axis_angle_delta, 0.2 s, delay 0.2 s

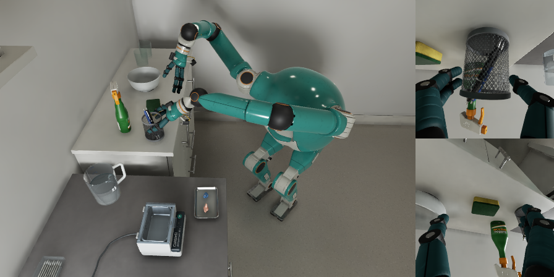R 455 -422 928, 44 -12 -89, 27 96 0, 126, tips 0 -75 146, 12 74 147, -12 74 147. L 645 -294 874, 54 -61 -57, 75 67 -1, 84, tips 0 53 145, 12 -48 147, -12 -49 147. Camera 1052 478 1570, -49 -54 -68, -73 68 0

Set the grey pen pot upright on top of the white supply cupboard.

left position: -1.5 1.6 1.5; rotation: 1.00 0.04 0.00 0.7; gripper: 11.6; thumb: 0.0 1.5 0.0; index: 0.0 -1.8 0.0; middle: 0.0 -1.7 0.0
